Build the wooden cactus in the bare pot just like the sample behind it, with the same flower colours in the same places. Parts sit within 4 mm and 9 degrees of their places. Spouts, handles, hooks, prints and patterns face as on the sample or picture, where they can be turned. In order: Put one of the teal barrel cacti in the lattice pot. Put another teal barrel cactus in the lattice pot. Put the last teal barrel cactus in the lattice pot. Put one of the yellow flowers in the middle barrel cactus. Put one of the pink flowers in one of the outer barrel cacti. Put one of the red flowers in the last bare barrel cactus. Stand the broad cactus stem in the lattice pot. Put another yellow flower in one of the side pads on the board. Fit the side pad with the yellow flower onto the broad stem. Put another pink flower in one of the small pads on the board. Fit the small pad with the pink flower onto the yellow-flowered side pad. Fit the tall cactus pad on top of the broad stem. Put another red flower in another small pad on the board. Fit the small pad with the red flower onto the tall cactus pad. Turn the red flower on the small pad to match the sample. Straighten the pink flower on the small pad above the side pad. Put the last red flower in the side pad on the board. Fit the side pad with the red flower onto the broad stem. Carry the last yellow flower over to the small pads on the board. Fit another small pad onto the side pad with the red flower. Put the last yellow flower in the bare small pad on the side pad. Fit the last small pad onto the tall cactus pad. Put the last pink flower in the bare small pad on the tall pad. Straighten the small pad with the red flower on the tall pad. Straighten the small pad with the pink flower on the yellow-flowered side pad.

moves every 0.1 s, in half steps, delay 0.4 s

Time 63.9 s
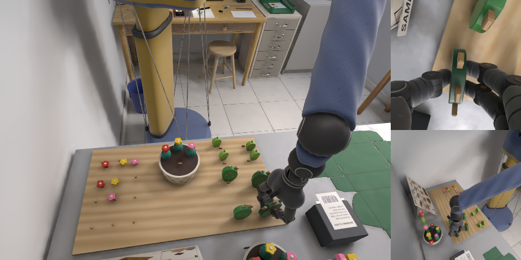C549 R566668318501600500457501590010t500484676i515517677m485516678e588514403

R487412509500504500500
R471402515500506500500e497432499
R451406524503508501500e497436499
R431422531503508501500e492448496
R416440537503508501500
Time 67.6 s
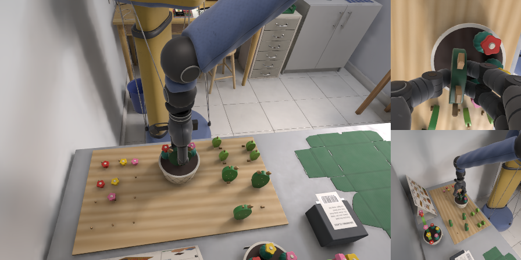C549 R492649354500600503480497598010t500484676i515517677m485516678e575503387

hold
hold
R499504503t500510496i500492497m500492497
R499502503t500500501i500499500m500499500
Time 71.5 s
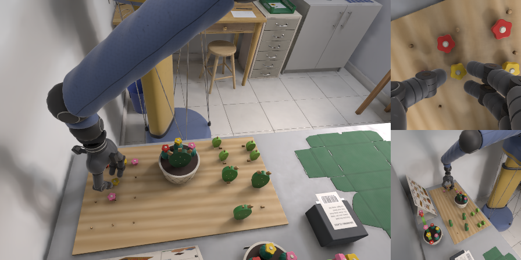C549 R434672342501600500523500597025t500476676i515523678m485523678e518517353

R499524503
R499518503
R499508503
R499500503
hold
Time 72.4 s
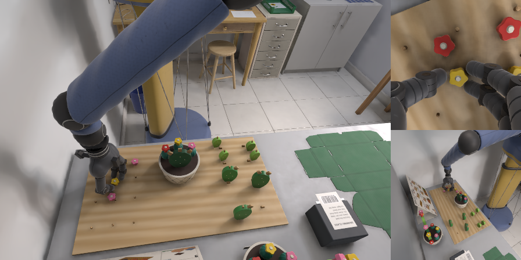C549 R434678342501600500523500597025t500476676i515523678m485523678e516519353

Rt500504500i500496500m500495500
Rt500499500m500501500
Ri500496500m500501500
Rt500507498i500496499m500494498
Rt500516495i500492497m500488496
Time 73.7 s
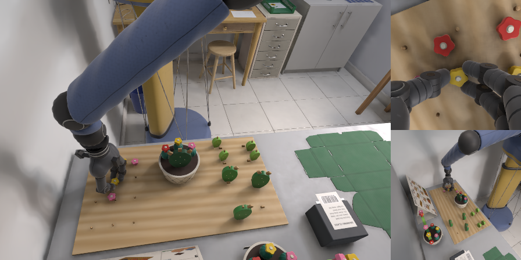C549 R434678342501600500522500597014t500482676i515518677m485518678e516519353

R586456480501492494500t500515494i500489496m500487495
R601466474503490493500t500517492i500487495m500485494
R605470473502488492500t500518492i500486495m500484494
R603472473502488492500
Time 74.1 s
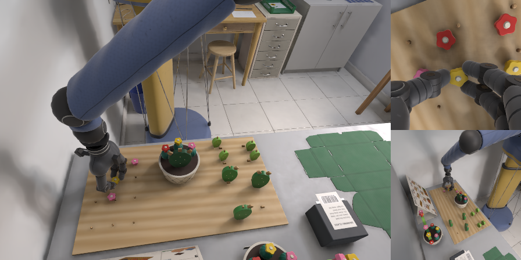C549 R437673341501600500521500598014t500482676i515518677m485518678e519516353

R604474474502490492500
R604472474502490492500
R602472475502490492500
R604472474500490493500
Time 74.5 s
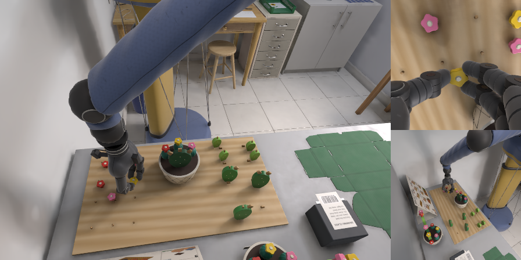C549 R457665336506600501514498599013t500482676i515518677m485517678e532509358

R604474474500488493500
R604474474502488492500
R604474474500490490500
R604472474500490490500
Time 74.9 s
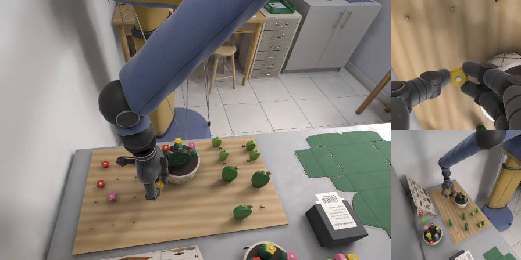C549 R476660331511599503507496600013t500482676i515517677m485517678e543502364

R602472475500490493500
R604472474500490493500
R605474476499490491500e512484511
R601480476499490491500e506492505
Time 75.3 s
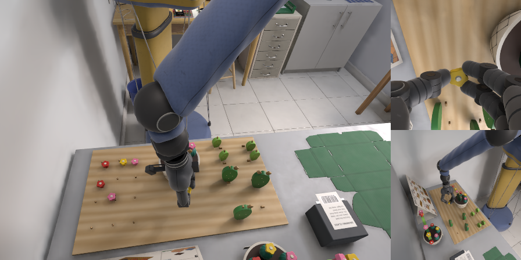C549 R498655325515599505499495600013t500482676i515517677m485517678e552495369

R593490477499490491500e505500504
R566508486
R537522497501498497500
R513518501
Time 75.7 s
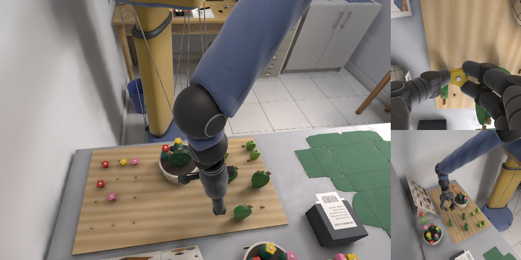C549 R524649318521598507490495599013t500482676i515517677m485517678e558490374

hold
hold
hold
hold
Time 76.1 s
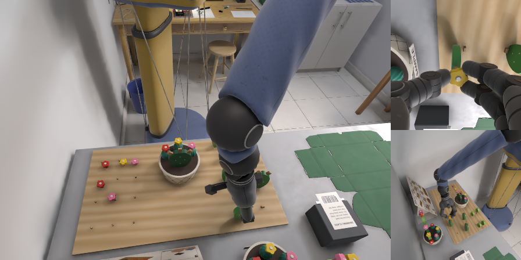C549 R539651314524597508485496599013t500482676i515517677m485517678e560491375

hold
R498496504
hold
hold
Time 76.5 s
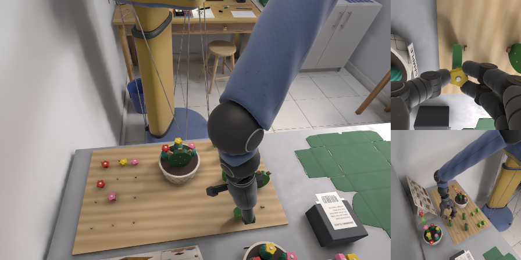C549 R539652314525597508485496599013t500482676i515517677m485517678e560491375

R499496503m500483493
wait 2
R499502503499498498500
R501506502
R499506503
R499504503
R502506503
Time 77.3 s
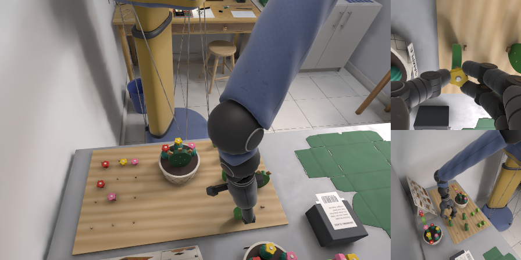C549 R540652314525597508485496599013t500482676i515517677m485517678e560491375

R502510503
R502514503
R502514503
R502510503
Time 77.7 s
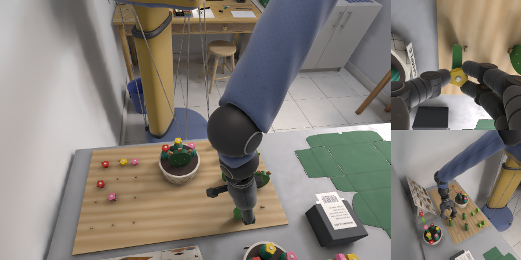C549 R540654314525597507485496599013t500482676i515517677m485517678e560493375

hold
hold
R499502503t500509496i500493497m500491497
R499500503t500500501i500499500m500499500
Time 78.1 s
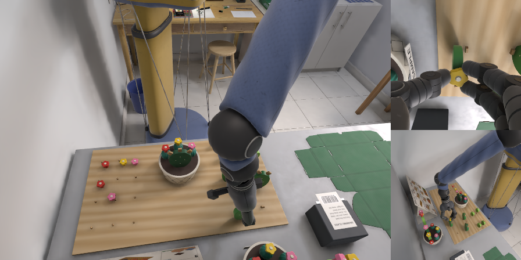C549 R541656314525597507484496599013t500482676i515517677m485517678e560495375

R499498503t500499500i500502500m500501500
Rt500498500i500503500m500503500
R498496504t500497499i500504500m500504500
R498494504498500501500t500495500i500506500m500506500
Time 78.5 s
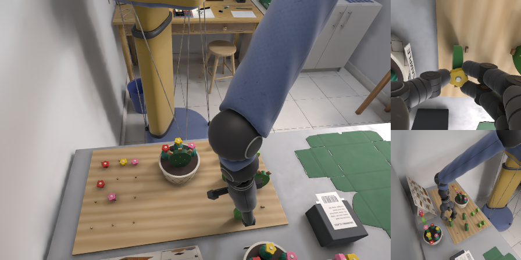C549 R541656314525597507485497599013t500482676i515517677m485517678e560495375

R503504505497500514500t500494500
R510518508495500528500t500496501i500503501
R514526510492502535500
R514526510491502536500
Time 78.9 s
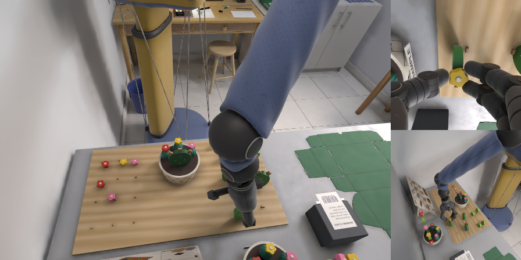C549 R541656314525597507485496599020t500478676i515521677m485521678e560495375

R513526508492502537500
R511526505492500537500
R510528508490500538500
R508526509490500534500
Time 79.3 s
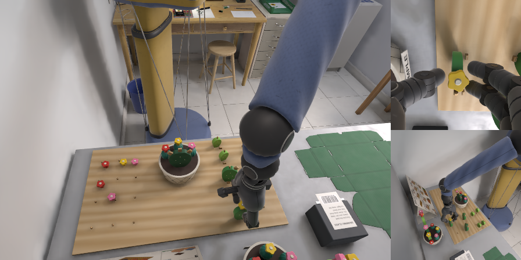C549 R542661315506600504486497599029t500474677i515525678m485525678e571499383

R507514507493502522500
R502502503
hold
hold
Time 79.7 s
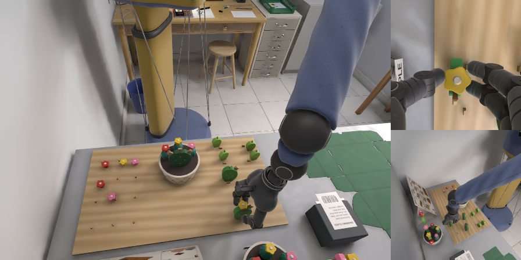C549 R544667316480598498487499599030t500473677i515525678m485525678e584509398

Rt500504500i500495500m500496500
Rt500505500m500495500
Rt500505500i500494500
Rt500505500i500494500m500495500
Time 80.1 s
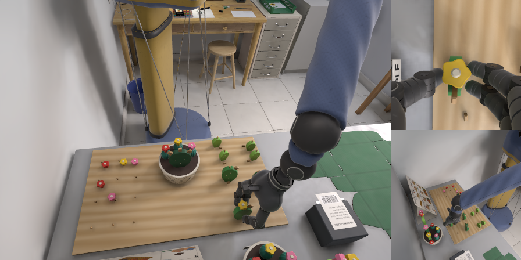C549 R544668316474596496488500599030t500473677i515525678m485525678e588513403

Rt500505500i500494500m500495500
Rt500505500i500494500m500495500
Rt500501500i500498500m500495500
Rt500507497i500494498m500495498
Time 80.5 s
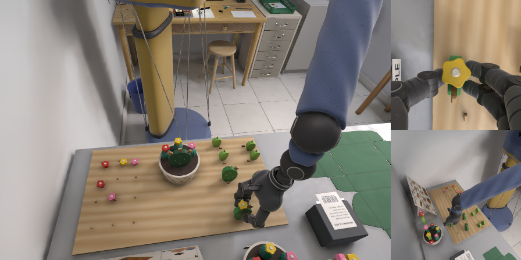C549 R544668316474596496488501599019t500479677i515520678m485521678e589513403

Rt500515493i500488495m500490495
Rt500522489i500484492m500485493
Rt500521491i500484493
Rt500520491i500484493
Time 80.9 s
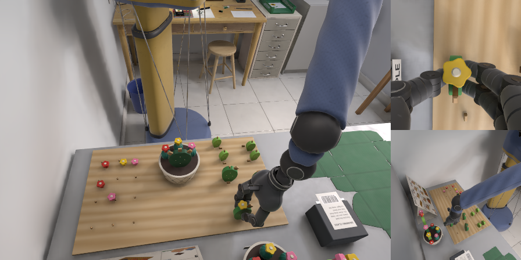C549 R544668316474596496488501599013t500481677i515516679m485517679e589513403

hold
hold
R492470506501500497500
R480446509502500492500e490458482
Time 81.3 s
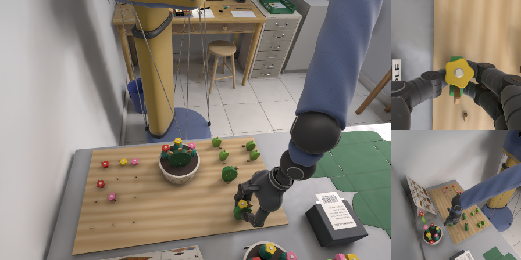C549 R544668316474596496488500599010t500483676i515515678m485516677e588513403

R452436519504500485500e478442469
R423440529505500479500e465442456
R407446535505500475500
R404452537506500474500
R403454538507500475500
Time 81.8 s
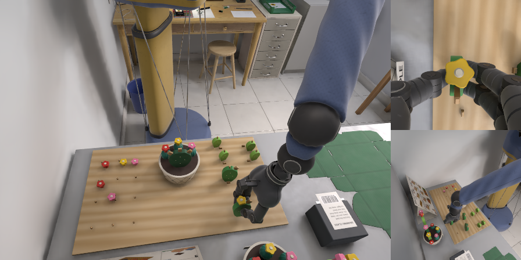C549 R542662317478597497488500599010t500483676i515515678m485516677e588508402

R401454540507500475500
R401454540506500474500
R401456540506500474500
R403456538507498475500e387476418
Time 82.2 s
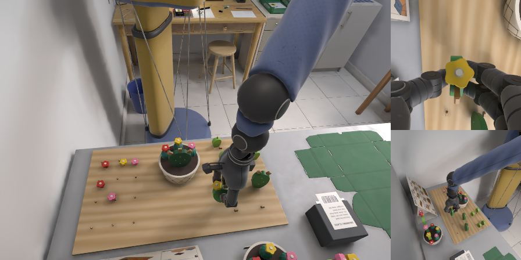C549 R523652325495600501487499599010t500483676i515515678m485516677e580495393

R403456538507498475500
R401456540507500475500
R401456540506500474500
R401456540508500473500
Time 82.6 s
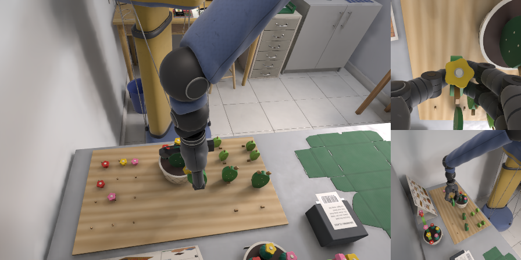C549 R503643333514599504487498599010t500483676i515515678m485516677e563488379

R402460541508500473500
R416472541507498475500e347492448
R434486541504498478500e343474460
R473506531503500483500e378474475
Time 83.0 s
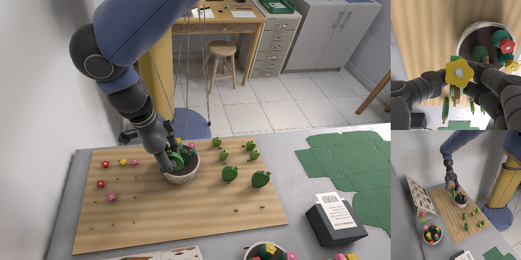C549 R486635340529595508486496599010t500483676i515515678m485516677e539483364

R508520519503500491500e426482488
R519516506e465490495
Re486498497
R501498502
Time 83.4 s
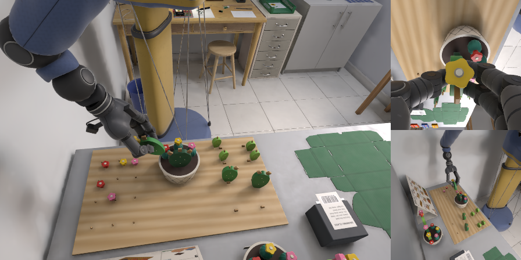C549 R468630349547587512484495599010t500483676i515515678m485516677e509479353

hold
hold
R503500505e489500498
R509502506500502500500e480490499
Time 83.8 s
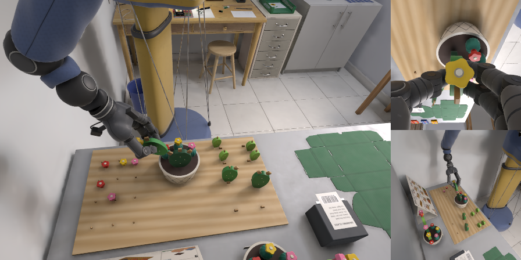C549 R471633350549586513484494598010t500483676i515515678m485516677e500476352

R509504506e477490499
R506502505e477490499
R505504504e482496498
R507504503e486502497
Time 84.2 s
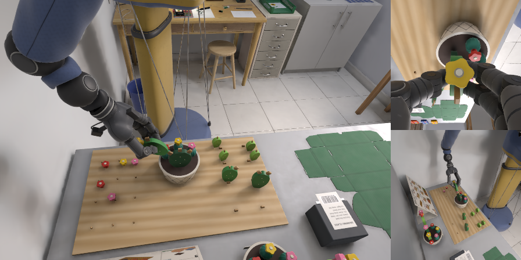C549 R472634350549586513484494598010t500483676i515515678m485516677e500476352

R504502502
hold
R502500503
hold
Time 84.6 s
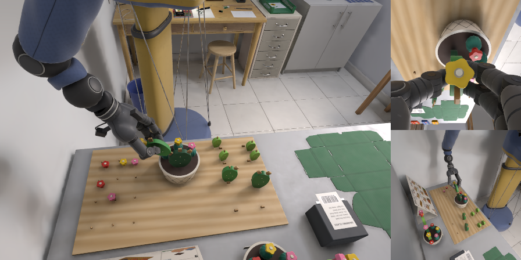C549 R474635351549586513485494599010t500483676i515515678m485516677e496473352

R502500503
R506504505
R512510506498502501500
R513512508
R513512505
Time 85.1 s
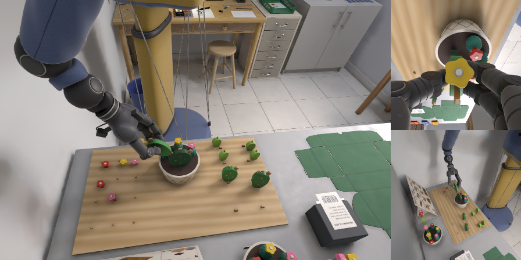C549 R474635351549586513484494599010t500483676i515515678m485516677e496473352

hold
R505504504
hold
R503504505499500498500
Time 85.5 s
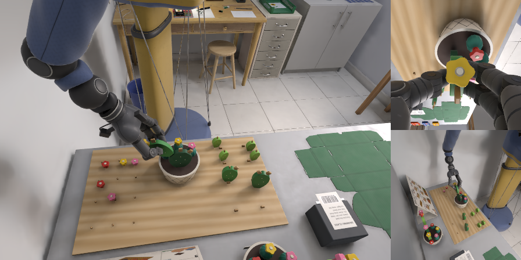C549 R476637352549586512485494599010t500483676i515515678m485516677e497473352

hold
hold
R502498503
R498496504501498502500
R498496504
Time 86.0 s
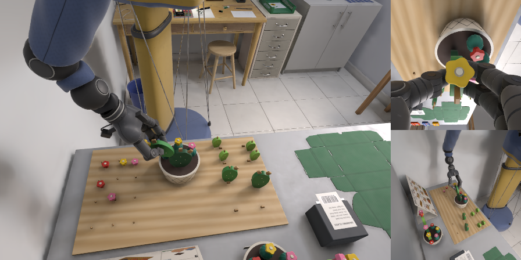C549 R476637352549586512485495599010t500483676i515515678m485516677e496473352

hold
hold
Rt500510497i500491497m500492498
R497496502t500501500i500499500m500499500
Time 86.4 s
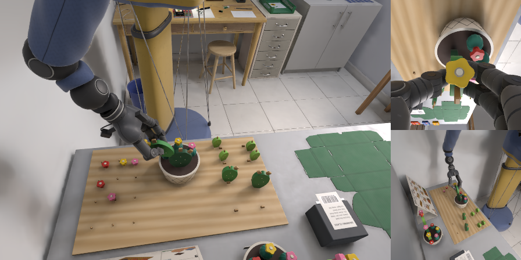C549 R476637352549586512485495599010t500483676i515515678m485516677e497473352

Rt500499500i500501500m500501500
Rt500498499i500503499m500503499
R499496503t500497499i500503499m500503499
R497492502t500492500i500509500m500508500
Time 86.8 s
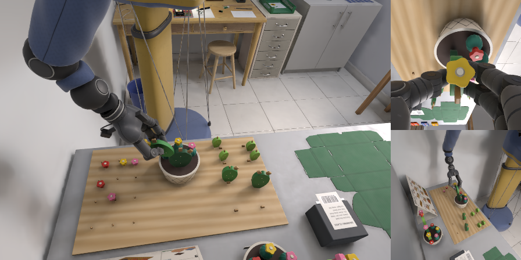C549 R476637352549586513485494599011t500483676i515516678m485517678e497473352

R488470501
R476446497
R462422495496496505500
R453410491494492509500t500499501
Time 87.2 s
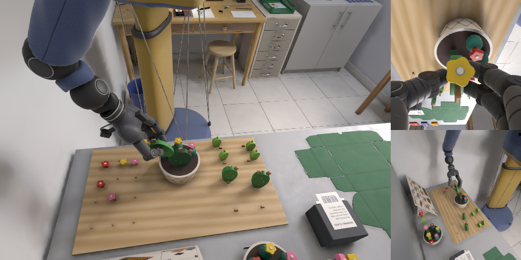C549 R476637352549586513485494599016t500480676i515518678m485519677e497473352

R440434481490490514500e503456515
R427472468490488517500t500499500e479474505
R423518459490488517500
R427552451491488518500
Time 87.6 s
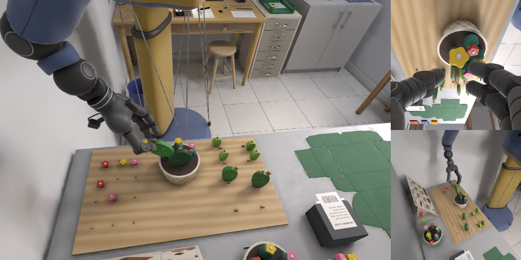C549 R471627351547587512484495599031t500473676i515526678m485526678e501468354

R431570450489486520500
R435572452489486520500
R444578461490486521500
R453586467490486521500
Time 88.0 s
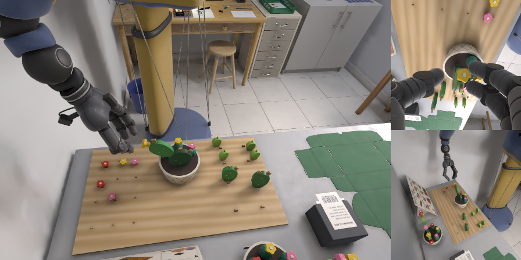C549 R455623343535593509475500597032t500472676i515526678m485526678e501463356

R461596476490486521500
R469600480490486521500
R479602488490488521500
R490598492490488521500
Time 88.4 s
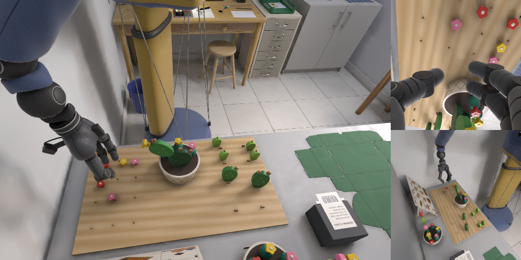C549 R442640333521598506465501594032t500472676i515526678m485526678e498474352

R496580498494490516500e480546492
R499556503497494509500e481534494
R499526503e485522496
hold
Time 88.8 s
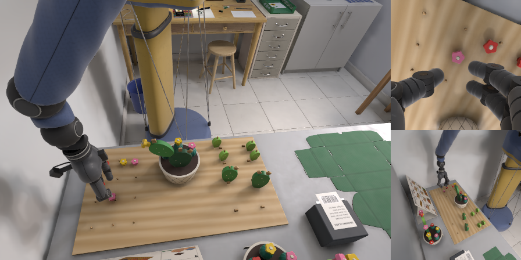C549 R436662328507600502456501590032t500472676i515526678m485526678e495487349

R501498504
hold
hold
hold
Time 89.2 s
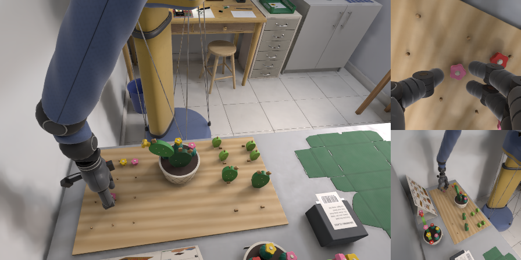C549 R436672328501600501452500588032t500472676i515526678m485526678e493493348

hold
R501500502
hold
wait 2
R499510503500502500500t500501500i500498500m500499500
